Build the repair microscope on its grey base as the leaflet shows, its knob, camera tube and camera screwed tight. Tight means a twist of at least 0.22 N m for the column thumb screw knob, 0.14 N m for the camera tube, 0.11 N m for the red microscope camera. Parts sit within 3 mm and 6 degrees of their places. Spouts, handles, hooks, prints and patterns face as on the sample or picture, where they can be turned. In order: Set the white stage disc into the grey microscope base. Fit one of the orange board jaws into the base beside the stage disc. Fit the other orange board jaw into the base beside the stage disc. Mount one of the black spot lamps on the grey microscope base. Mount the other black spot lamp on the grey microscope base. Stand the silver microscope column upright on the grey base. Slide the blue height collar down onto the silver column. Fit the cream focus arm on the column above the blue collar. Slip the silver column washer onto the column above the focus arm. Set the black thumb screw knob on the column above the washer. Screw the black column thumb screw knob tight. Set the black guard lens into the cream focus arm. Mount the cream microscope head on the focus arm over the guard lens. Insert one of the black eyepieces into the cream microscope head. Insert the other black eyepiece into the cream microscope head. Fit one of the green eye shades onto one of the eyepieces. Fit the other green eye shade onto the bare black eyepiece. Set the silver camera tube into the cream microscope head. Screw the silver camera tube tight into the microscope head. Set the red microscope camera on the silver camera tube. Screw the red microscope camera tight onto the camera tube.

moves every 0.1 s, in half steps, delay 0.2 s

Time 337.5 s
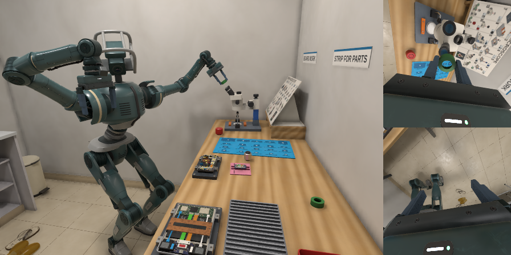C517 R416543452501600500444500417110e342505461 L557541635558581490579441485038e482548673

hold
L500504500
hold
hold
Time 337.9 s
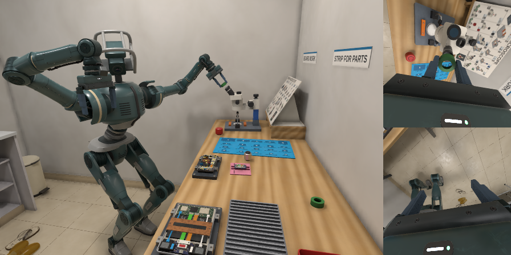C517 R416543452501600500444500417110e342505461 L557544635559580490578440485038e480551675

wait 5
L502500498
hold
hold
hold
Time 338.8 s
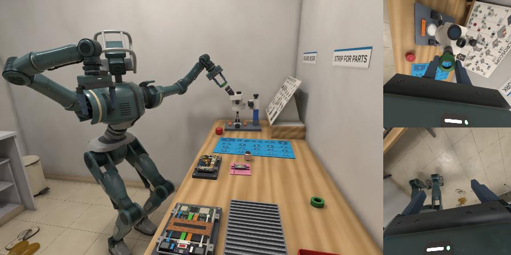C517 R416543452501600500444500417110e342505461 L557545635559580490578440485038e480551675

L510510498498500498500
L520518498
L518518498
L512510498
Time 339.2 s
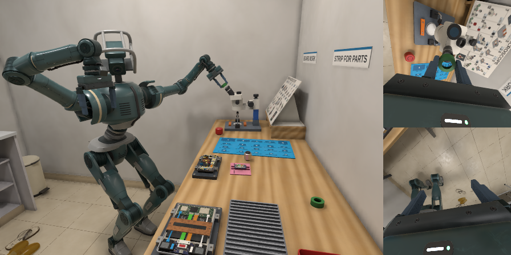C517 R416543452501600500444500417110e342504461 L558546635560579489578439486038e480551675

L506508499
L506508499
hold
hold
